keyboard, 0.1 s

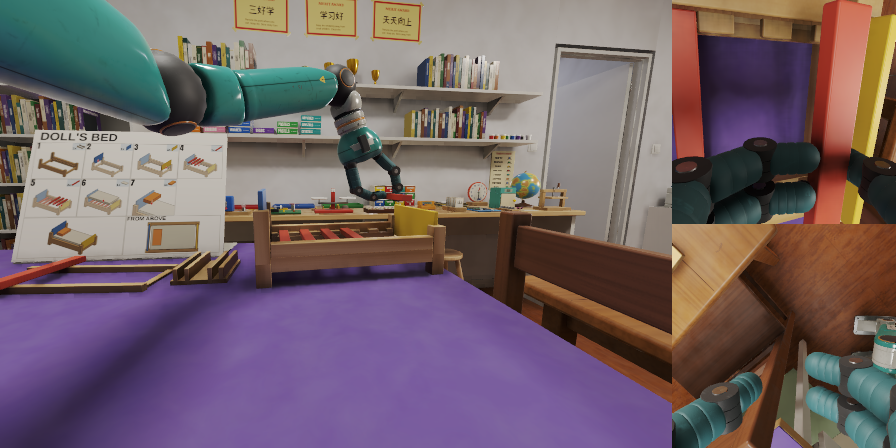R 401 -22 -24, 5 100 7, -56 9 -82, 25, tips 0 -22 145, 12 21 146, -12 21 147. L 87 38 576, 36 93 8, 91 -37 21, 12, tips 0 39 148, 12 9 130, -12 10 130. Base. Head 34 9. Camera 949, 0 15 99, 100 0 0

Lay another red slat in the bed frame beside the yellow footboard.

R> x1 L> d4 f11 w1 x12
